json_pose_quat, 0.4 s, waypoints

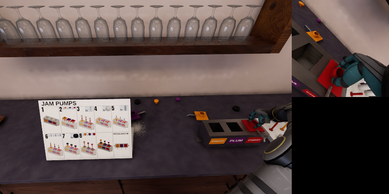R 453 -412 129, 0 -1 -100, 100 -10 0, 26, tips 12 19 105, 18 57 105, 4 58 105. Base. Camera 25 154 662, 78 -3 -63, -4 -100 0
{"arm": {"position": [0.453, -0.412, 0.129], "rotation": [0.003, 0.740, 0.672, -0.006], "gripper": 0.026, "thumb": [0.012, 0.019, 0.105], "index": [0.018, 0.057, 0.105], "middle": [0.004, 0.058, 0.105]}, "base": [0.000, 0.000, 0.000]}

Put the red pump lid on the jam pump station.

{"arm": {"position": [0.452, -0.413, 0.122], "rotation": [0.006, 0.741, 0.672, -0.002], "gripper": 0.011, "thumb": [0.015, 0.033, 0.101], "index": [0.017, 0.049, 0.103], "middle": [0.003, 0.054, 0.104]}}
